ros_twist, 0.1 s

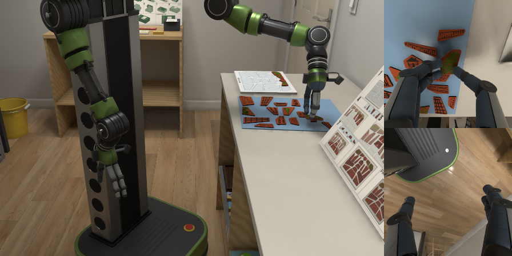R 58 -219 650, 12 -9 -99, 94 -32 14, 126, tips 0 -75 146, 12 74 147, -12 74 147. L 567 228 871, 1 1 -100, 42 -91 0, 18, tips 0 17 144, 12 -18 146, -12 -17 146. Base. Camera 804 -941 1347, -46 77 -43, 85 52 1

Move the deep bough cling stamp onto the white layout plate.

right_twist: {linear: {x: 0.000, y: 0.000, z: 0.000}, angular: {x: 0.00, y: 0.00, z: 0.00}}
right_gripper: {position: 0.126}
right_thumb: {thumb_x: 0.000, thumb_y: 0.000, thumb_z: 0.000}
right_index: {index_x: 0.000, index_y: 0.000, index_z: 0.000}
right_middle: {middle_x: 0.000, middle_y: 0.000, middle_z: 0.000}
left_twist: {linear: {x: -0.147, y: 0.234, z: 0.013}, angular: {x: 0.11, y: -0.12, z: -1.31}}
left_gripper: {position: 0.003}
left_thumb: {thumb_x: 0.000, thumb_y: 0.000, thumb_z: 0.000}
left_index: {index_x: 0.000, index_y: 0.010, index_z: -0.010}
left_middle: {middle_x: 0.000, middle_y: 0.010, middle_z: -0.010}
cmd_vel: {linear: {x: 0.000, y: 0.000}, angular: {z: 0.00}}
